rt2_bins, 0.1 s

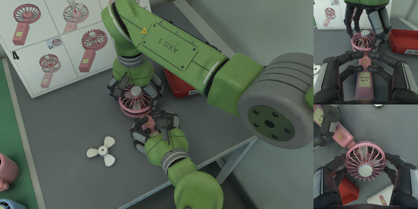R 520 -134 41, 0 0 -100, 84 54 0, 87, tips 20 -52 147, 18 51 147, -18 52 147, -18 -53 147. L 433 -110 44, 86 -26 -44, -29 -96 -1, 8, tips 18 12 130, 18 -12 131, -18 -12 131, -18 11 130. Base. Camera 187 67 604, 41 -34 -85, -64 -77 -1

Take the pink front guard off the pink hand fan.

0 128 128 132 128 128 128 109 128 128 128 128 128 128 128 128 128 128 128 128 128 128 128 128 128 128 240 128 128 128 128 128 128 128 128 128 128 128 128 128 128 128
